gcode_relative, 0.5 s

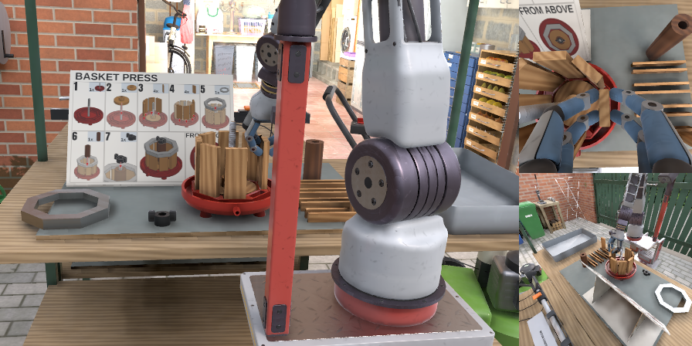R 736 122 159, 43 0 -90, -1 -100 -1, 12, tips 18 -15 145, 18 13 146, -18 13 146, -18 -15 146. Base. Camera -410 334 472, 94 -16 -31, -16 -99 5

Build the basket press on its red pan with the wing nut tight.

G91 G1 X-0.4 Y-1.8 Z46.1 A-8.1 B0.6 C14.4 S36.7
M100 (thumb) 0.0 -12.9 1.1
M100 (index) 0.0 15.6 0.2
M100 (middle) 0.0 14.7 0.6
M100 (ring) 0.0 -11.8 0.6
